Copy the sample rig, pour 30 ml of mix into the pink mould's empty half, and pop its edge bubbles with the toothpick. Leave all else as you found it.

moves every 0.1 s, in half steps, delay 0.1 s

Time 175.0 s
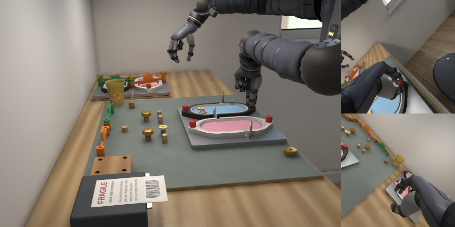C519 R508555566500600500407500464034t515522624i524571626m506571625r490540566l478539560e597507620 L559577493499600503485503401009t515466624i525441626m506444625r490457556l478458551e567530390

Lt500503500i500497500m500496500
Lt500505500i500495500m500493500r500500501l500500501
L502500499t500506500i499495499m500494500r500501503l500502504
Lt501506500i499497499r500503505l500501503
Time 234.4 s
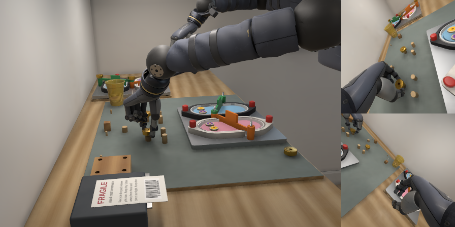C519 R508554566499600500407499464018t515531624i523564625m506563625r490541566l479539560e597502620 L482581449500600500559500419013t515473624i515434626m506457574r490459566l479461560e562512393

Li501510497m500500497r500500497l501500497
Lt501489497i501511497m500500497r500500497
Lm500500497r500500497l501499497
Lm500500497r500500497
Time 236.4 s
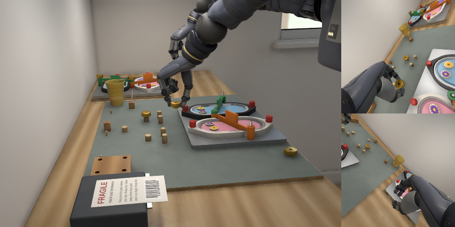C519 R508555566500600500407500464018t515531624i523564625m506563625r490541566l479539560e597502620 L502565459501600499591499458012t515472624i515435625m506455563r490457556l478458551e567474397

L560498533500454500500e492524494
L575496541500442500500e483522514
L582496543501436502500e478506542
L582496543501438502500e477492565
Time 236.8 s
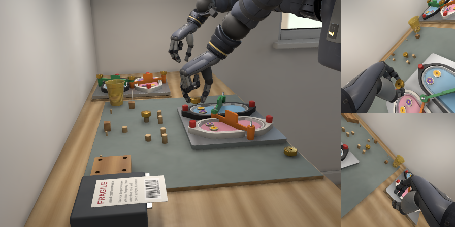C519 R508555565500600500407500464018t515531624i523564625m506563625r490541566l479539560e597502620 L516565466500600500600500494012t515472624i515435625m506455563r490457556l478458551e566477397

L563498533500454500500e480498560
L538500520499472498500e486506536
L519502507500486497500e492508515
L506500500e497504505
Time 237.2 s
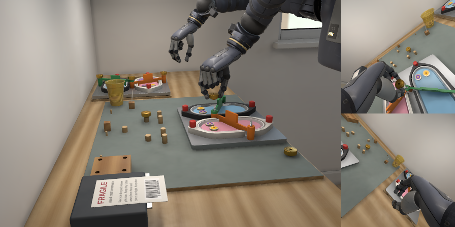C519 R508555566499600500407499464018t515531624i523564625m506563625r490541566l479539560e597502620 L528564472499600500597501523012t515472624i515435625m506455563r490457556l478458551e562477407

hold
hold
hold
hold
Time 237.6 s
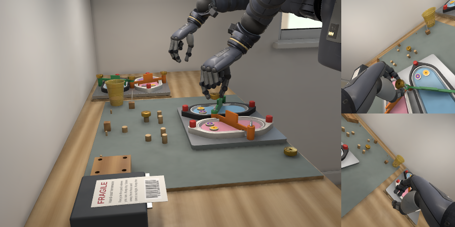C519 R508555565499600500407499464018t515531624i523564625m506563625r490541566l479539560e597502620 L528564472500600500597500524012t515472624i515435625m506455563r490457556l478458551e561478408

hold
L500508500
L501518502
L501522502
L501518502e492528497
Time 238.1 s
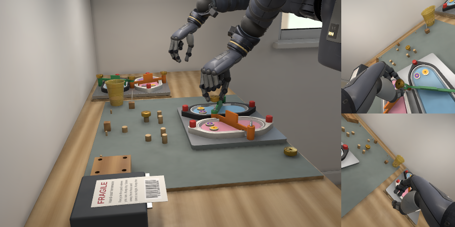C519 R508555565499600500407499464018t515531624i523564625m506563625r490541566l479539560e597502620 L528567473500600500597500524012t515472624i515435625m506455563r490457556l478458551e561479408

L500510500e495522494
hold
hold
hold
L501502502
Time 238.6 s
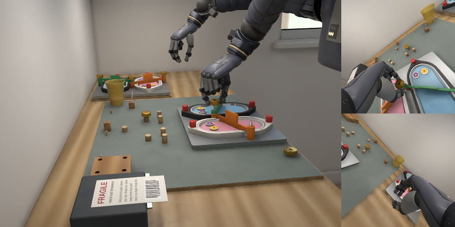C519 R508555565499600500407499464018t515531624i523564625m506563625r490541566l479539560e597502620 L528569473500600500597500524012t515472624i515435625m506455563r490457556l478458551e560482408

L500504500
L502508499t500490497
L502508499
L500508500
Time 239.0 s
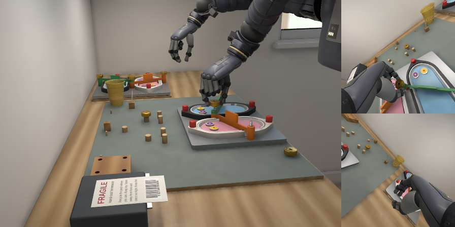C519 R508555565499600500407499464018t515531624i523564625m506563625r490541566l479539560e597502620 L528570473500600500597500524012t515472624i515435625m506455563r490457556l478458551e559483408

L500506500
L500506500
L500506500
L500506500
